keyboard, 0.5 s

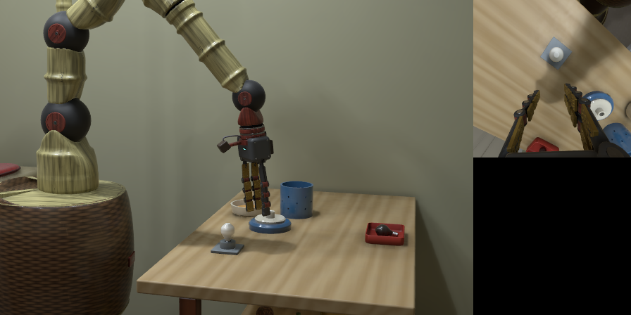R 60 412 1660, 11 99 2, -40 3 91, 56. Camera 1404, 0 17 99, 100 0 0

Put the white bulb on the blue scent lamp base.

> a69 r3 s19 k1 q5 j5
